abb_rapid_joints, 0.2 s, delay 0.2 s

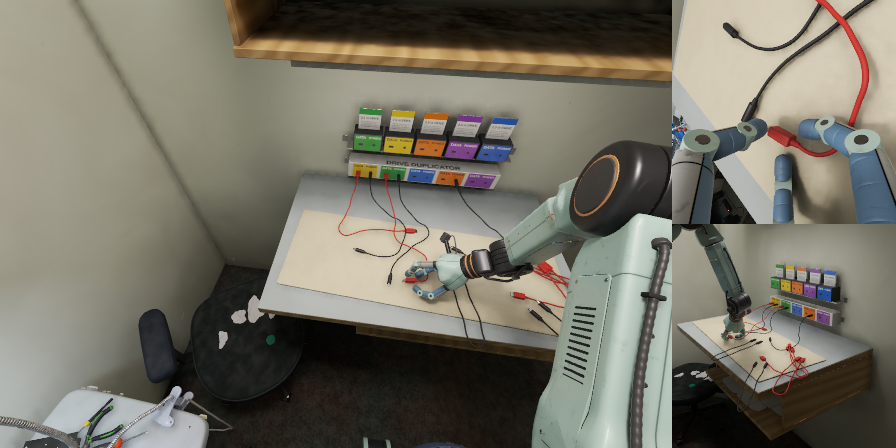R joints 14 47 109 68 47 25, 465 50 847, 11 66 -75, -13 -73 -67, 35, tips 0 -27 147, 22 12 146, -23 12 146. Torso joints 306. Base. Head 8 50. Camera 46 221 1555, 64 9 -77, 14 -99 0
MoveAbsJ [14.0,47.4,109.0,68.2,47.3,24.9], vmax, fine, tool0;
g_MoveTo 35.5;
Set_thumb [0.0,-26.8,147.0];
Set_index [22.0,11.6,145.8];
Set_middle [-22.5,12.0,145.8];
Set_torso [306.2];
Set_base [0.0,0.0,0.0];
Set_head [8.1,49.9];

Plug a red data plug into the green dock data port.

MoveAbsJ [14.0,46.6,109.3,67.7,47.5,25.5], vmax, fine, tool0;
g_MoveTo 37.8;
Set_thumb [0.0,-26.3,147.0];
Set_index [23.3,14.3,147.2];
Set_middle [-23.3,14.1,147.4];
